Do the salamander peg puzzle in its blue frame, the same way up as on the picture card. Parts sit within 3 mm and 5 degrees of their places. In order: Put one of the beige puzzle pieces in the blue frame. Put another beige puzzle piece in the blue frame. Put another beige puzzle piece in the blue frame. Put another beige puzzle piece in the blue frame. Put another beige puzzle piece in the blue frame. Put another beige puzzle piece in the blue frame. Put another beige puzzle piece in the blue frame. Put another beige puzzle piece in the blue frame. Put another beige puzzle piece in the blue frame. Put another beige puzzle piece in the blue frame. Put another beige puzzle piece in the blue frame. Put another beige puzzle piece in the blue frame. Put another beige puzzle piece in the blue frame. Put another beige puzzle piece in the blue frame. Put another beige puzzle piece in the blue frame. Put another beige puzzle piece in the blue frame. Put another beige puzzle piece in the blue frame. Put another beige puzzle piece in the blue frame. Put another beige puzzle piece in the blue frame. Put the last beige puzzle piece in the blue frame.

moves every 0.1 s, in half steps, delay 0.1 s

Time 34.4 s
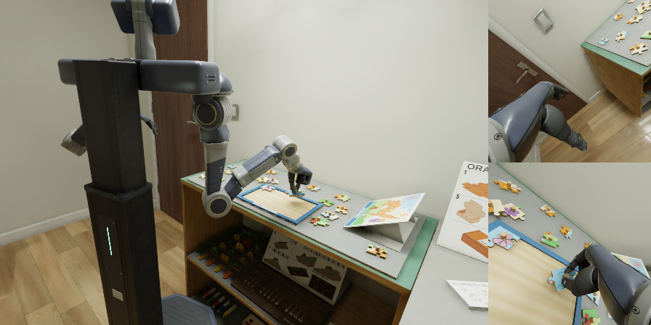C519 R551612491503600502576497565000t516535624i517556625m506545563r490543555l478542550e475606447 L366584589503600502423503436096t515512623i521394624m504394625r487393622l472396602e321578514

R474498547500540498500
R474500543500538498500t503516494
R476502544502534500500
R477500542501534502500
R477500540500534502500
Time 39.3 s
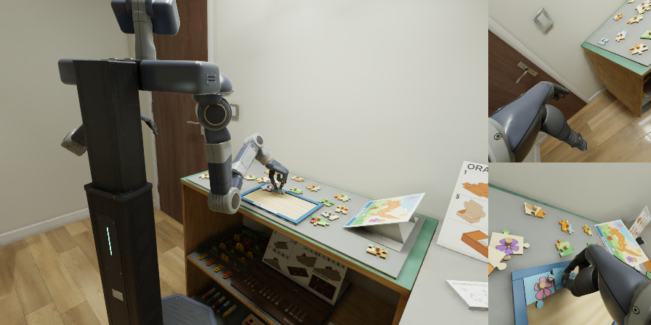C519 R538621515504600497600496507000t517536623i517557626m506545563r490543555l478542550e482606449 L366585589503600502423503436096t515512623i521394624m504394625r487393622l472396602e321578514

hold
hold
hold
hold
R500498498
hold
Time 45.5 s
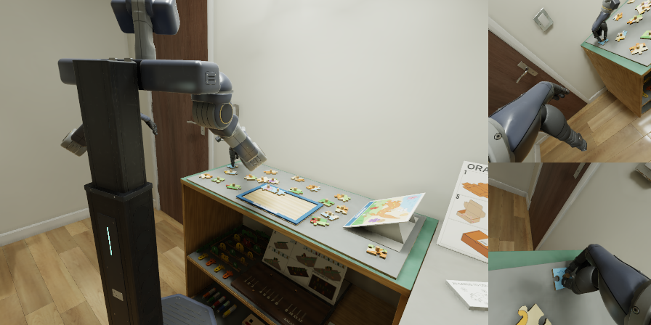C519 R483624598500600503487496599001t515535626i516558627m506544574r490540566l479539559e507581495 L366584588503600502423503436096t515512623i521394624m504394625r487393622l472396602e321578514

R501500496t502519493i503481492
R501490496i503482493m500500497r500500497
R501478496t502518494m500500497r500500497l501500497
R506456491500504500500t501512496i502487495m500500497
R513442481500508500500t501508498i501491497m500500497r500500497e520490495
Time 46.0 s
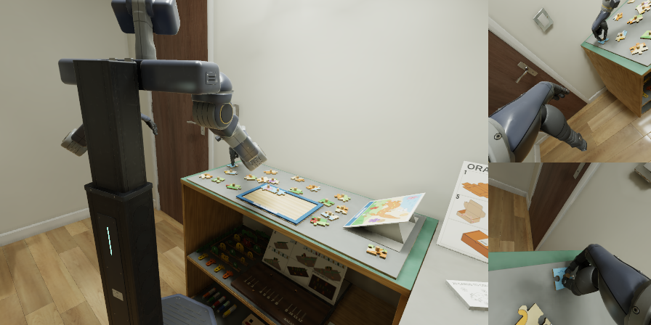C519 R483622598499600503487497599000t515536624i516557626m506544570r490540562l479539556e507581495 L366585589503600502423503436096t515512623i521394624m504394625r487393622l472396602e321578514

R530450456500520500500m500500497r500500497l500500498e524506471
R547472431500532500500t501509497m500500497e520528447
R557488414500538500500t502512496i502489496m500500497r500501498l500501498e512542431
R566496405500544500500t502514495i502487495m500500497e501546424
R567500401500546500500t502515495i502486495m500501498r500501499l500501499e491544423
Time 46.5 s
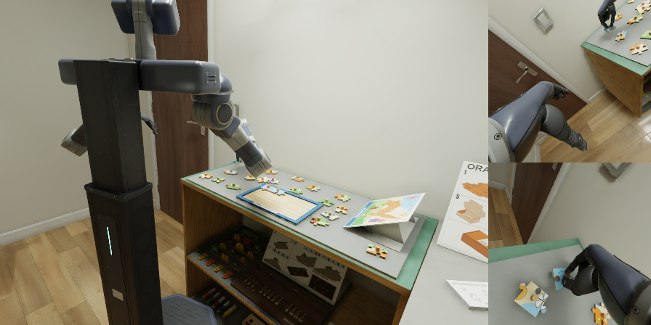C519 R493612584500600504510496599001t515535624i516557626m507544565r491540559l479539553e512586484 L366584589503600502423503436096t515512623i521394624m504394625r487393622l472396602e321578514

R567502401498546500500t502516494i503484494m500501498r499501499l500501499
R567502401498546500500t502518494i503482493
R567500401498546500500r499501499l500501499
R569500402498546500500r500501499
R569502402498546500500
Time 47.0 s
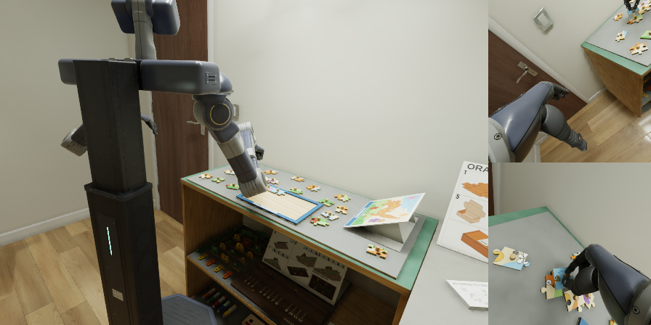C519 R511612558502600504551495586000t515536624i516557626m507545563r490541557l479541551e506597463 L366584589503600502423503436096t515512623i521394624m504394625r487393622l472396602e321578514

R567502401498544500500e455522449
R567502401498544500500r500502499
R569502400498546500500
R569502402498546500500
R567502401498546500500
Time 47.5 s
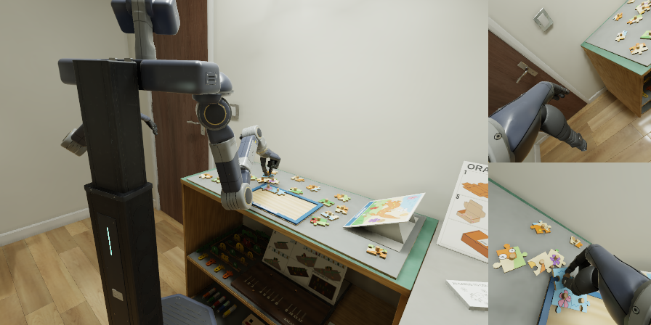C519 R530612531503600503582495556000t515536624i516557626m507545563r490543556l478541551e491604450 L366584589503600502423503436096t515512623i521394624m504394625r487393622l472396602e321578514

R566502403498546500500
R559504416498540500500
R547510431498532500500
R528516456500520500500
R511518480500508500500t502512496i502487495
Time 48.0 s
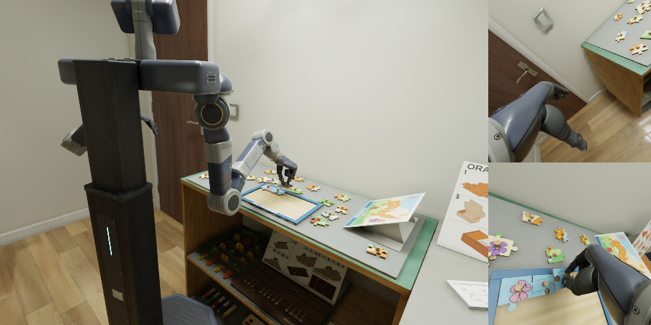C519 R546613508504600501598496521000t515536624i516557626m507545563r490543556l478541551e481606447 L366584589503600502423503436096t515512623i521394624m504394625r487393622l472396602e321578514

R504514493t502510497i502489496
R502508499t501508497i501491497
R500504498m500500501
hold
Ri501492497r500499501
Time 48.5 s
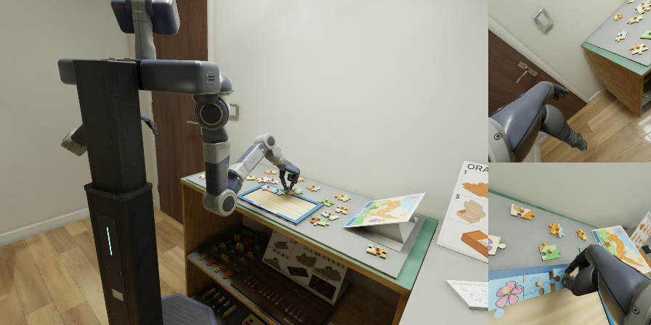C519 R548617505504600501598496517001t515535624i516557626m507545563r490543556l478541551e478606447 L366584589503600502423503436096t515512623i521394624m504394625r487393622l472396602e321578514

hold
hold
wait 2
R503514497501498502500
R503526497503498505500
R501520496503498505500
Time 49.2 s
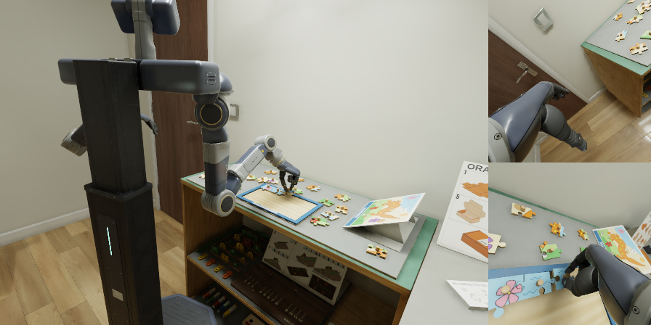C519 R548618505503600501598496518001t515535624i516557626m507545563r490542557l478541551e477606447 L366584589503600502423503436096t515512623i521394624m504394625r487393622l472396602e321578514

R501510496
R501508496
R500508498
R500510498
R500510500
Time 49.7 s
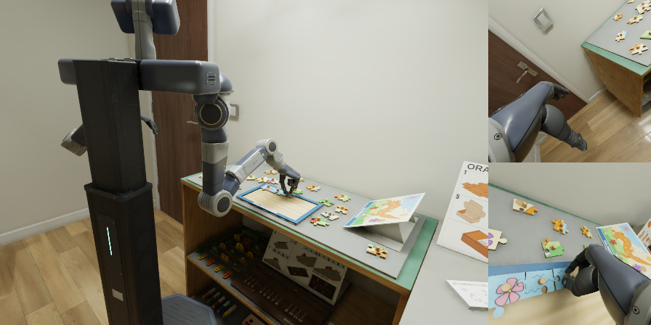C519 R548622505501600502598498519001t515535624i516557626m507545563r490542557l478541551e475606447 L366584589503600502423503436096t515512623i521394624m504394625r487393622l472396602e321578514

hold
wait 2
Rt501504499i501496499
R501498496t500499500i500499500
R501496496t500498500i500502500
R500494498t500497500i500503500
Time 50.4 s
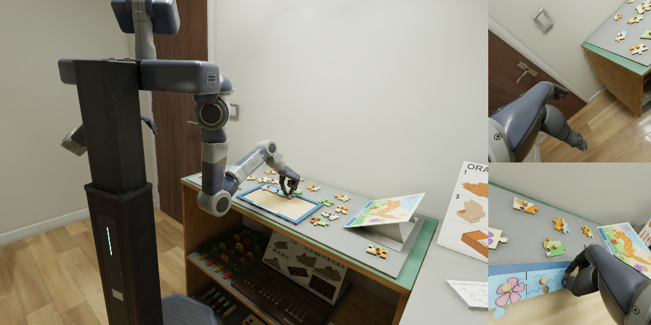C519 R548623505501600502598498519002t515534624i516558626m507545564r490542557l478541551e474606447 L366584589503600502423503436096t515512623i521394624m504394625r487393622l472396602e321578514

R500488498t500497500i499504500
R501478496t500494500i499507500m500500502r500499502l500499501
R509462488500506500500t500496500m500497504r500499504l500498505
R521452476500516500500m500499504l500499504e555494496
R543464451500534500500m500497505r500497504l500499503e557492494
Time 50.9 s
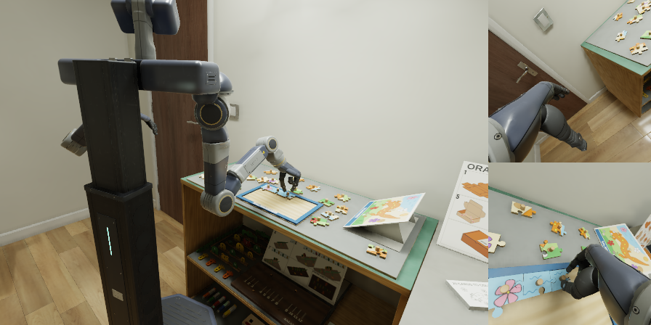C519 R549618504502600502599498517011t515528624i515564626m507545565r490541558l478540552e478606447 L366584589503600502423503436096t515512623i521394624m504394625r487393622l472396602e321578514

R565482426500550500500m500498504r500498504l500500502
R576494412498560500500m500499504
R582498407498564500500l501500502
R584498406498566500500r500500502
R581502409496564499500m500501502l500500502
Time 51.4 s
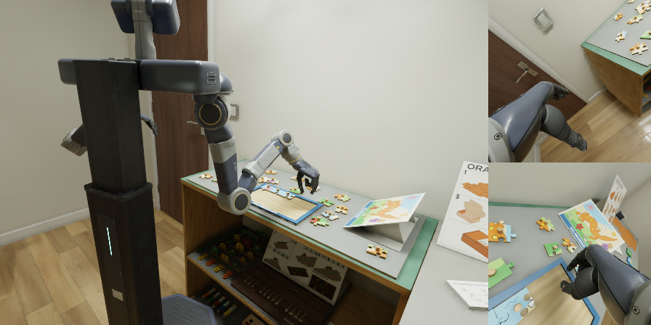C519 R566613485503600501595498470011t515528624i515566626m507542571r490539564l478540557e492604446 L366584589503600502423503436096t515512623i521394624m504394625r487393622l472396602e321578514

R567512424498552500500r500501501l500500502e551482495
R548522440498540500500r500501501
R527528466498522500500m499501501
R509528488499508498500m499501501
R499520498
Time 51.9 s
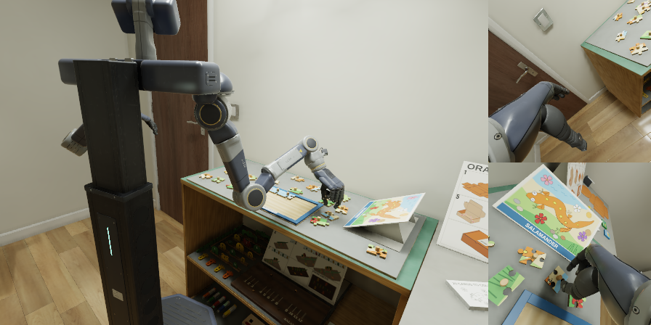C519 R582617467502600498574497433012t515528624i515566626m507543573r490540566l478539559e503600445 L366584588503600502423503436096t515512623i521394624m504394625r487393622l472396602e321578514

R498510500
R500504498
hold
hold
hold
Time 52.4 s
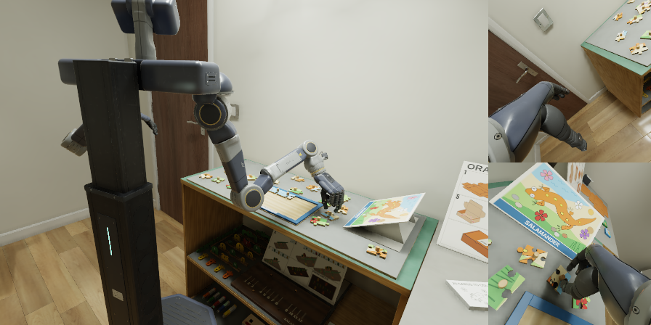C519 R582620467503600497573496432012t515528624i515566626m506543574r490540566l479539559e501601445 L366584588503600502423503436096t515512623i521394624m504394625r487393622l472396602e321578514

hold
hold
R498498500
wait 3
R500512500
R500524500t500504500i501494499
R500522500
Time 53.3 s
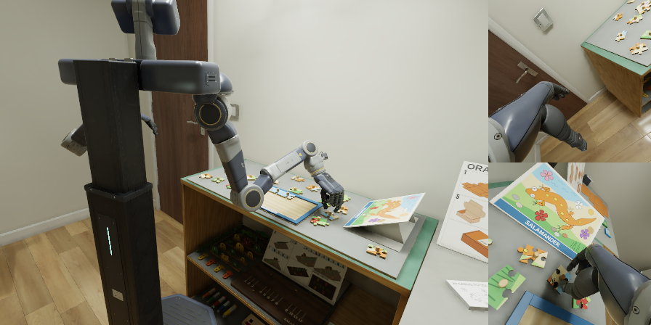C519 R582621467503600497573496432012t515528624i515566626m506543574r490540566l479539559e501601446 L366584588503600502423503436096t515512623i521394624m504394625r487393622l472396602e321578514

R500516500t500504500i501494500
Rt500504500i500496500
R499502498t500504500i500496500
Rt500504500
Rt500504500i500501500
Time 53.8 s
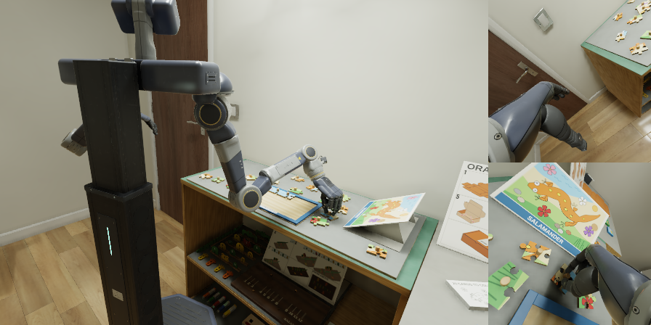C519 R582624468503600497573496432003t515533624i516559625m506544574r490540566l479539559e499601446 L366584589503600502423503436096t515512623i521394624m504394625r487393622l472396602e321578514

Rt500501500i500499500
Rt500506498i501492498m500500499r500500499
R500500498t501512496i502485495m500500497r500500497l500500498
R500490498t501516494i503482493l501500497
R500476498m500500497r500500497
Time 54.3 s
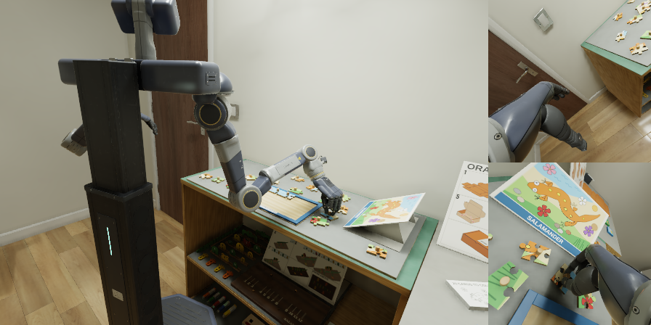C519 R582624468503600497573496432000t515535624i516557625m506544572r490540564l478539558e499601446 L366584589503600502423503436096t515512623i521394624m504394625r487393622l472396602e321578514

R498456501500494500500t502517494m500500497r500500497l501501498
R491444504500488500500m500500497l500500498
R481452512500472500500m500500497r500500497l500500498
R470472519500454500500e472508487
R462488525500442500500m500500497r500500497l500501498
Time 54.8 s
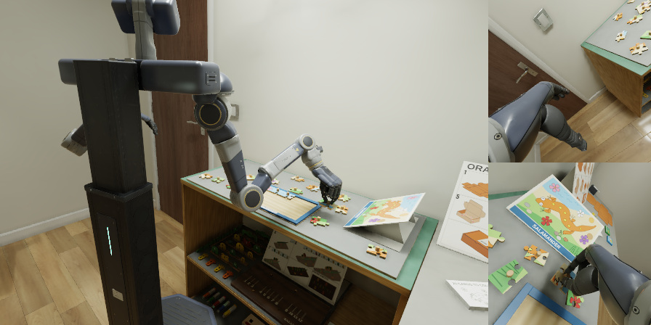C519 R579613470503600498583496445000t515536624i517557625m506544568r491540560l479540554e501601445 L366584589503600502423503436096t515512623i521394624m504394625r487393622l472396602e321578514

R460496529502438500500
R459500531502436500500m500500497r499501498l500501498
R460500529500434500500
R460500529500436500500m500501497l500501498
R460500529500436500500r500501499
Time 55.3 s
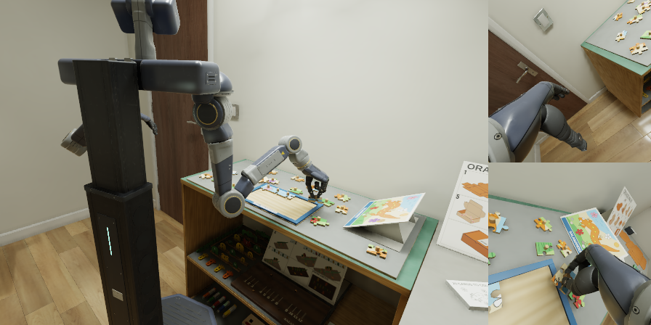C519 R568612478504600500600496502000t515536624i517557625m506544565r490541557l478541552e486605444 L366584589503600502423503436096t515512623i521394624m504394625r487393622l472396602e321578514

R460500527500436500500
R460500527500436500500
R460500529500436500500r500502499
R460500529502434500500
R460500529502434500500
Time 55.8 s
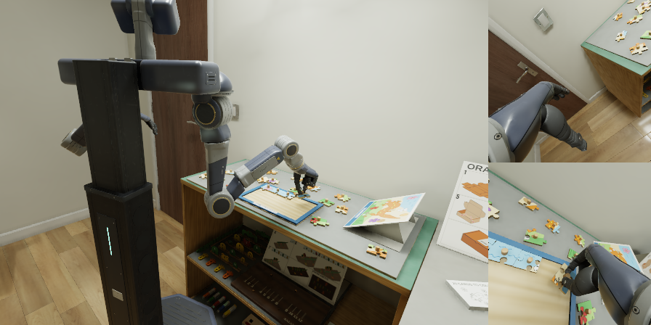C519 R557612487503600502580496559000t515536624i517557625m506545563r490542556l478542551e478606445 L366584589503600502423503436096t515512623i521394624m504394625r487393622l472396602e321578514

R462500527500434500500e520498485
R461500529500434500500
R460500529500436502500
R460500529500434502500
R460500529500434500500
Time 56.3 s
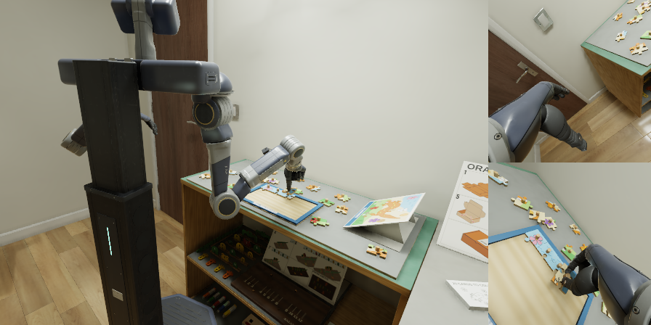C519 R546612496501600503530496595000t515536624i517557625m506545563r490543556l478542551e483605442 L366584589503600502423503436096t515512623i521394624m504394625r487393622l472396602e321578514

R460500529502436500500
R460500529501436502500
R460500529500434502500e554482489
R460500529500434500500e556480492
R459500531500436500500
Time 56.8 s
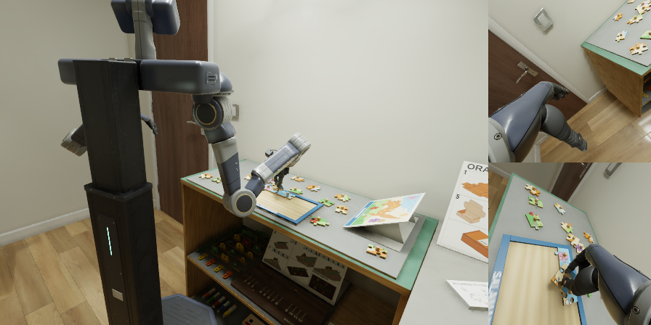C519 R534612505499600503467497594000t515536624i517557625m506545563r490543556l478542551e495602440 L366584589503600502423503436096t515512623i521394624m504394625r487393622l472396602e321578514

R459498531502436500500
R459498531502436500500e562472508
R461500529500438500500t503517494e574460500
R467504525500446502500e570456499
R473510518501456502500e555460502
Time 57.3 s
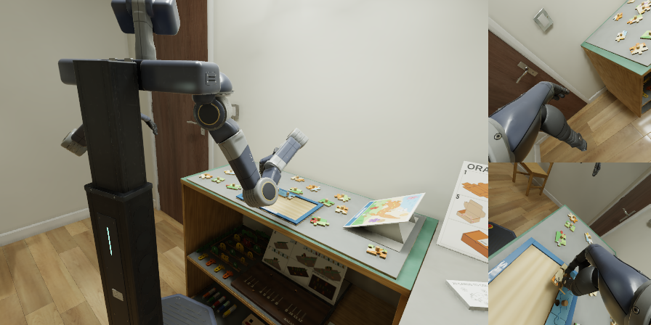C519 R524612513498600502422497563000t515536624i517557625m506545563r490543556l478542551e512594440 L366584589503600502423503436096t515512623i521394624m504394625r487393622l472396602e321578514

R483516510502474500500e529478501
R491518504500490500500
R496514499
R500508498
R502502499502500500500
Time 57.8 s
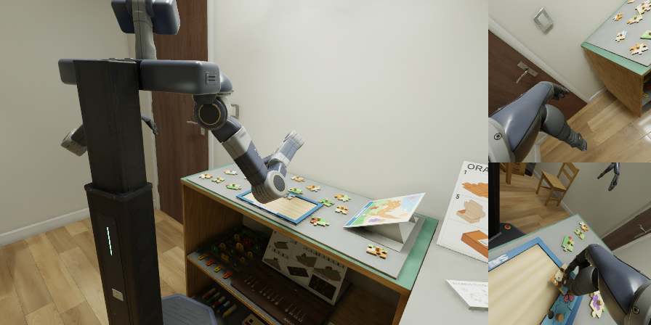C519 R520617516496600501410496544000t516536624i517557625m506545563r490543556l478542551e519589441 L366584589503600502423503436096t515512623i521394624m504394625r487393622l472396602e321578514

R500500498
hold
hold
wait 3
R501508496500502498500
R501514494502506499500
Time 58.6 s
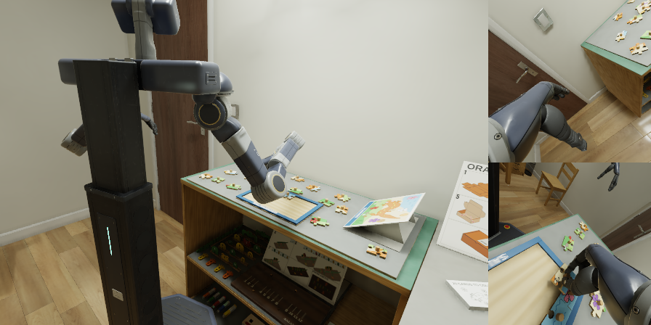C519 R520617516496600502410496544000t516536624i517557625m506545563r490543556l478542551e519590441 L366584589503600502423503436096t515512623i521394624m504394625r487393622l472396602e321578514

R499514496
R499514498
R500510498
R500508498
R500508498
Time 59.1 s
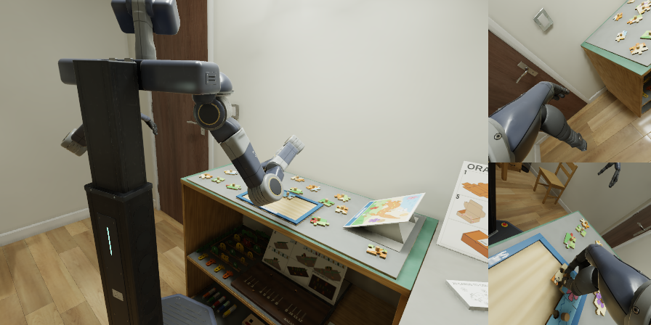C519 R520621515497600503411496546000t516536624i517557625m506545563r490543556l478542551e516592440 L366584589503600502423503436096t515512623i521394624m504394625r487393622l472396602e321578514

R499508498
R499508498
R499508498
hold
R500502498
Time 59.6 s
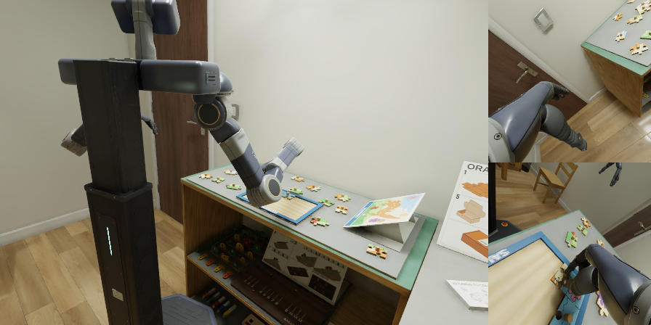C519 R520623515497600503411496546000t516536624i517557625m506545563r490543556l478542551e515592439 L366584589503600502423503436096t515512623i521394624m504394625r487393622l472396602e321578514

hold
Rt504516494
Rt503512496i502488496
R500500498t501504499i500496499
R500498498t500499500i500501500
Rt499498500i499502500
R499494498t500497500i500503500
R499488498t500496500i500504500
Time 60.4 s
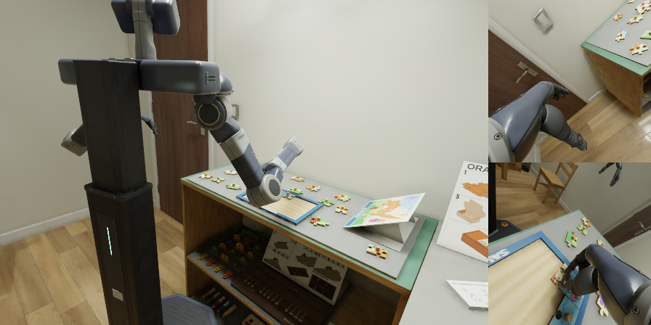C519 R520623515497600503411496546003t516534624i517559626m506545563r490543556l478542551e515592439 L366584589503600502423503436096t515512623i521394624m504394625r487393622l472396602e321578514

R500480500t500494500i499506500m500499505r500498504l500498504
R495464505m500499504r500499504l500499503
R488452515500498500500m500499508r500498507l501498506
R473460543500494500500m500500504
R456478567500492500500m500501504r500500504l500500503e532478554
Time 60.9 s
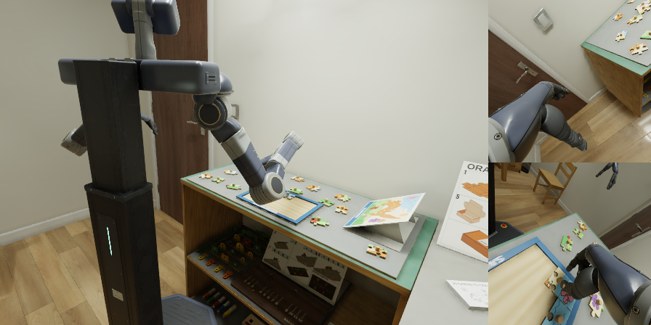C519 R519617516497600503411496546011t516528624i516565626m506544567r490542559l478540554e518590441 L366584588503600502423503436096t515512623i521394624m504394625r487393622l472396602e321578514

R443490585500490500500m500500502r500500502l500500502e530476568
R437496591500488500500m500500502r500500502l500500502
R436498595500488500500m500500502
R436500597500488500500m500500502
R436500597502488500500m500500502r500499501l500500501
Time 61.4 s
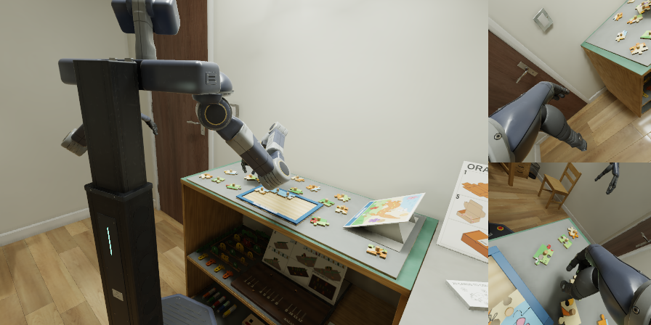C519 R504612540497600501407497536012t516528624i516566626m506544572r490541565l479539559e525584461 L366584589503600502423503436096t515512623i521394624m504394625r487393622l472396602e321578514

R436500595502488500500
R437500593502488500500m500500501e482458601
R440504590502488500500
R455514571502492500500
R469524548502494500500
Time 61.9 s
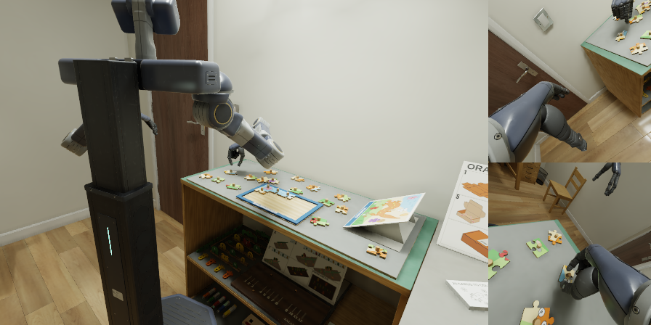C519 R488612565497600500403497526012t516528624i516566626m506544574r490540566l478539560e521574489 L366584589503600502423503436096t515512623i521394624m504394625r487393622l472396602e322578514

R486528523
R497526505
R502518499
R502508499
R500502498
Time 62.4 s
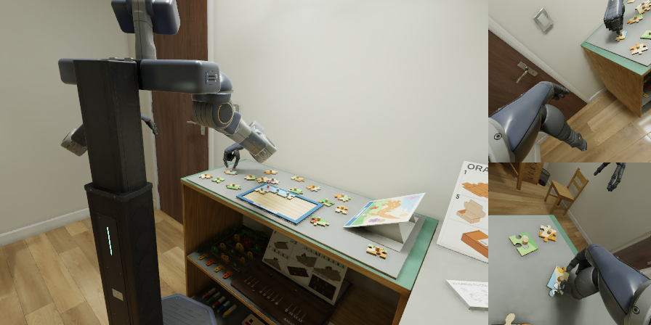C519 R482619574496600501403496522012t516528624i516566626m506544574r490540566l478539560e516573496 L366584589503600502423503436096t515512623i521394624m504394625r487393622l472396602e321578513

hold
R501500496
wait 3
R501498496
hold
R503498497
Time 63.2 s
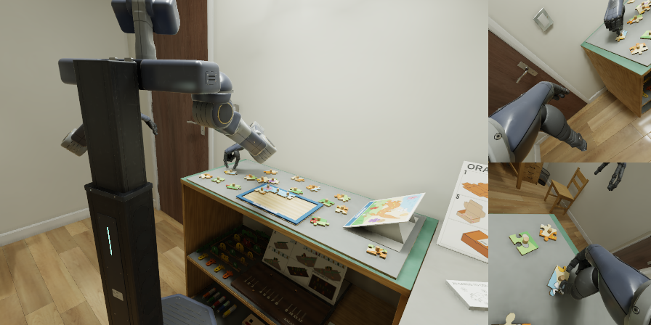C519 R482620574496600501403496522012t516528624i516566626m506544574r490540566l478539560e516573495 L366584589503600502423503436096t515512623i521394624m504394625r487393622l472396602e322578514

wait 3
R503504495
R504508493
R504512493
R503516495t500504500i500495500
R501516496i500494500
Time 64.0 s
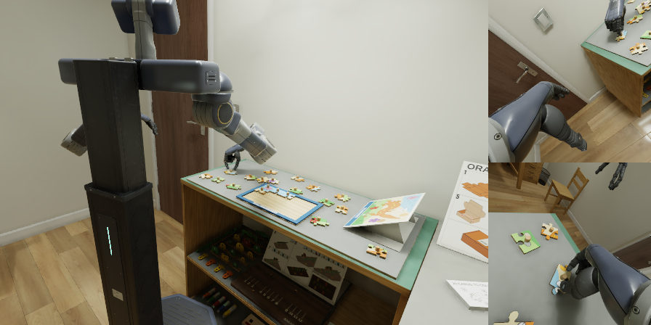C519 R483621573496600501403496522012t516528624i516566626m506544574r490540566l478539560e516574495 L366584589503600502423503436096t515512623i521394624m504394625r487393622l472396602e322578514

R500512498t499504500i500494500
R500506498t499504500i500493499
Rt500504500i501493500
Rt500504500i501494500
Rt500501500i500498500
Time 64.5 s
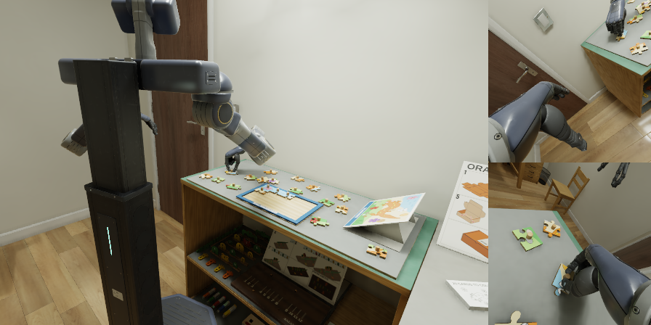C519 R483624573496600501403496522003t515533624i516557626m506544574r490540566l478539560e515575495 L366584589503600502423503436096t515512623i521394624m504394625r487393622l472396602e322578514

Rt500507498i501492497m500500499r500500499l501500499
Rt501513495i502486494m500500497r500500497l501500497
R500498498t502517494i503483493
R500488498m500500497r500500497
R501474496t502518494i503483493m500500497r500500497l500500498
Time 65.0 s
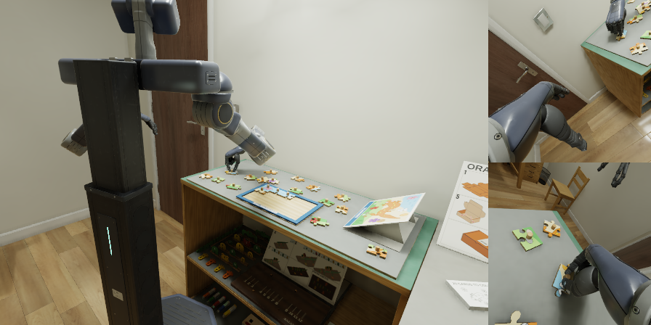C519 R483624573496600501403496522000t515534624i516555626m506544572r490540564l479539557e515574495 L366584589503600502423503436096t515512623i521394624m504394625r487393622l472396602e322578514

R506454491500506500500m500500497l501500498
R512442486500514500500m500500497r500500497l501501498e527492482
R523454473500532500500t503518494m500500497r500500497l500501498
R535476459500550500500
R544490449500560500500m500500497r500501497l500500498
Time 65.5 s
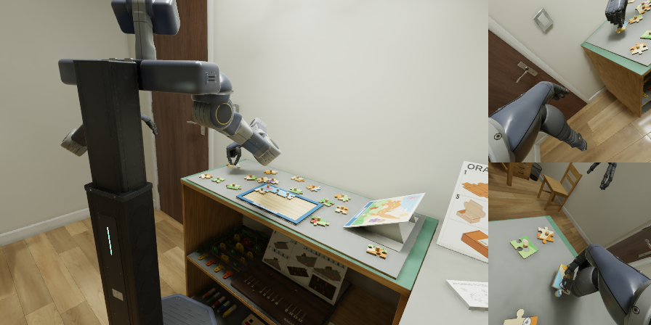C519 R485614572497600501405496530000t514534624i516555625m506544568r490540560l479540555e520575489 L366585589503600502423503436096t515512623i521394624m504394625r487393622l472396602e321578514

R549496446500566500500
R548500448500568502500m500500497l500501498
R546500448500568502500e481542415
R548498448500568500500m500501498r499501499
R548498448498568500500
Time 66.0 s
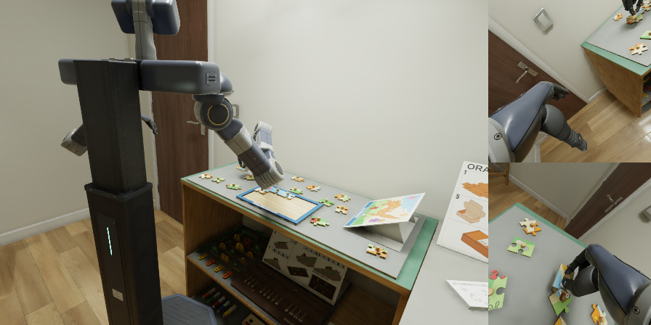C519 R499612557498600503444496583000t515534624i516555626m506544564r491541557l478541552e520588463 L366584588503600502423503436096t515512623i521394624m504394625r487393622l472396602e321578514

R548500448498568500500
R549500446498568500500r500502499
R549500446498568500500
R548502448498568500500
R546502448498568500500
